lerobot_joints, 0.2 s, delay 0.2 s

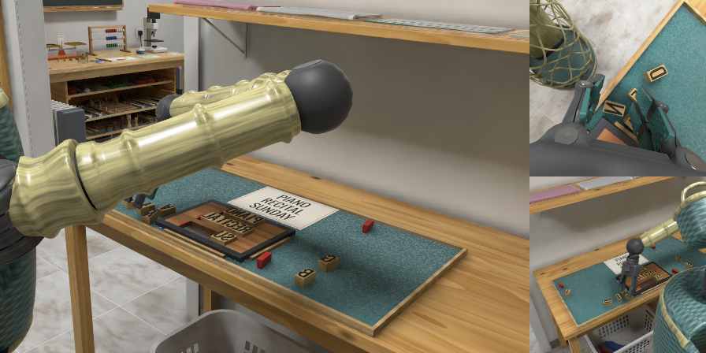R joints 114 33 70 125 -61 -54 -39, 504 64 83, -21 36 -91, 87 48 -1, 52. Torso joints 501. Camera -206 -1054 601, 67 66 -34, 71 -70 4
{"j1.pos": 113.5, "j2.pos": 33.4, "j3.pos": 70.3, "j4.pos": 125.5, "j5.pos": -61.1, "j6.pos": -54.3, "j7.pos": -39.2, "grip.pos": 46, "t1.pos": 501.4}

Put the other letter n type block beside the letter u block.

{"j1.pos": 113.0, "j2.pos": 33.6, "j3.pos": 69.8, "j4.pos": 125.4, "j5.pos": -61.7, "j6.pos": -53.6, "j7.pos": -39.5, "grip.pos": 46, "t1.pos": 501.4}
